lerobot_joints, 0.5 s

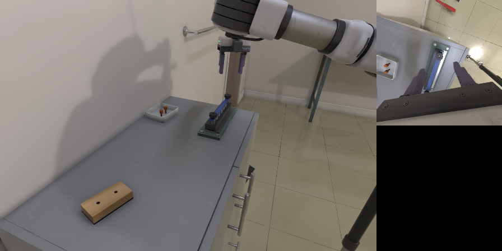R joints -35 103 88 107 78 89 155, 693 -160 177, 0 0 -100, -73 -68 0, 66. Torso joints 640. Base. Camera 322 676 419, 49 -73 -48, -82 -57 3
{"j1.pos": -34.9, "j2.pos": 102.6, "j3.pos": 87.5, "j4.pos": 106.9, "j5.pos": 77.5, "j6.pos": 88.6, "j7.pos": 154.8, "grip.pos": 60, "t1.pos": 640.4, "forward.pos": 0.0, "left.pos": 0.0, "turn_left.pos": 0.0}

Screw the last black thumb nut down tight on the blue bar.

{"j1.pos": -34.9, "j2.pos": 103.9, "j3.pos": 85.8, "j4.pos": 106.0, "j5.pos": 75.7, "j6.pos": 90.2, "j7.pos": 155.2, "grip.pos": 60, "t1.pos": 640.4, "forward.pos": -0.1, "left.pos": -0.1, "turn_left.pos": 0.0}
